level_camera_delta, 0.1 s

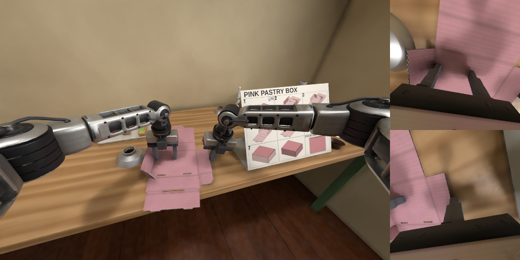R 69 397 387, -18 98 10, 98 18 8, 0. L -121 400 399, 0 100 0, 100 0 7, 65. Base. Camera 415, 0 56 83, 100 0 0

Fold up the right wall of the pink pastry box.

R491492500508497516500 L499515500500500500501 B500500500
